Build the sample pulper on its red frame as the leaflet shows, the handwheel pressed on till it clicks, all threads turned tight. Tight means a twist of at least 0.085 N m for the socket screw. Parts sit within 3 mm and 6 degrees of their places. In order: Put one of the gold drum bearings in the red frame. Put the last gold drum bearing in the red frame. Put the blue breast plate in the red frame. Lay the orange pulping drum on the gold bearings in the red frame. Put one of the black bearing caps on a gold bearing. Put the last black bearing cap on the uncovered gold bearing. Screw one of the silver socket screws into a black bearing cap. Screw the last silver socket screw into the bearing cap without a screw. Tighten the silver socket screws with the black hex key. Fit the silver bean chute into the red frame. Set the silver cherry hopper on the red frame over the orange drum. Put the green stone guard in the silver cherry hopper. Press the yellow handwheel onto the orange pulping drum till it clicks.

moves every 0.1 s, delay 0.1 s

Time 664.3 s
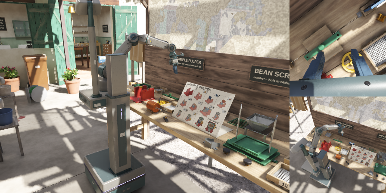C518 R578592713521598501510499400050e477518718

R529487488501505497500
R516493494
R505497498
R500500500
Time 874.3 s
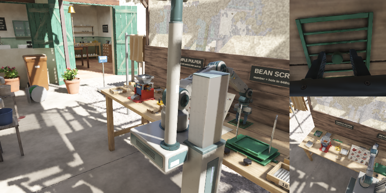C518 R682661591499600500561500420045e615556559

R500499500500500500473
hold
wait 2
R500493500
R500485500
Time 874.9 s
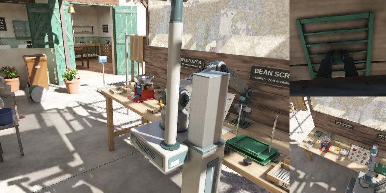C518 R682661591499600500561500420019e614555559

R499471500
R497461500500499500500
R492451503500497500500
R487447505500495500500
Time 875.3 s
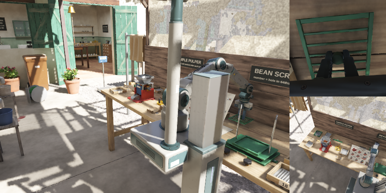C518 R681648591500600500561500421019e611545558

R482446508500494500500
R478447510500493500500
R476448510500492500500
R475448510500492500500
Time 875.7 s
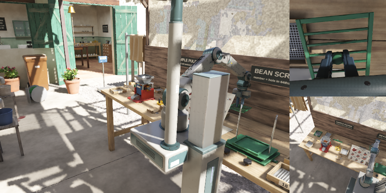C518 R675629594500600500567500426019e604533556

R476449510500492500500
R476449511500492501500
R475449511500492501500
R473450512500491500500
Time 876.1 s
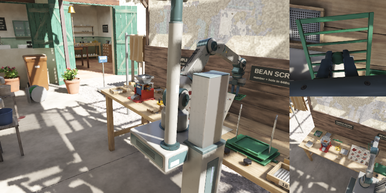C518 R663605599499600500576501435019e592518553

R468456514500489500500
R461463517500487500500
R454474520499485500500
R447484522500483500500
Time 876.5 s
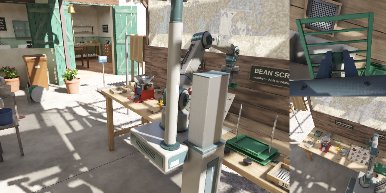C518 R652589604500600501585501447019e584512550

R443493524500482500500
R442497525500481500500
R442499525500481500500
R442499525500481501500
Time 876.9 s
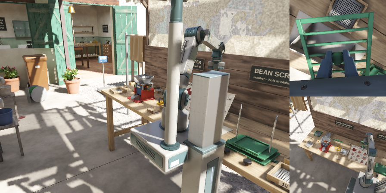C518 R629585614500600500595500470019e573505549

R442499525500481500500
R442499525500481500500
R441499526500481500500
R442499525500481500500
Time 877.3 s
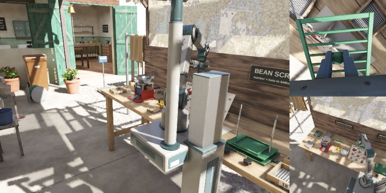C518 R605585624500600500600500497019e564503549

R442500525500481501500
R442500525500481501500
R443500525501481500500
R442501524501481500500
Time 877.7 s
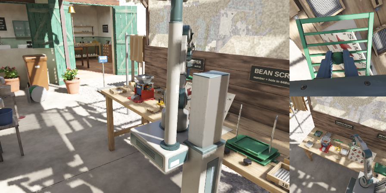C518 R581585634499600500597501525019e557504553

R443505523500481500500
R448509522500483500500
R458510519500486500500
R469509514501490501500
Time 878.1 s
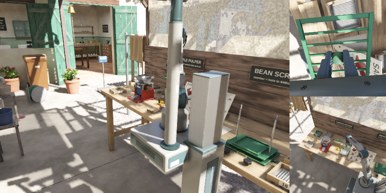C518 R557587644500600500587500550019e550508559

R484505507500495501500
R495501502500498500500
hold
hold
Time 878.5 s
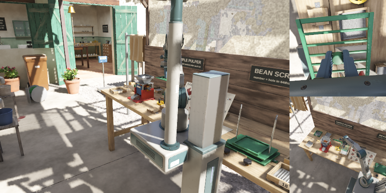C518 R549589648499600500582501558019e548510562

B501500500
B506500500
R500500500 B515500500
B526500500
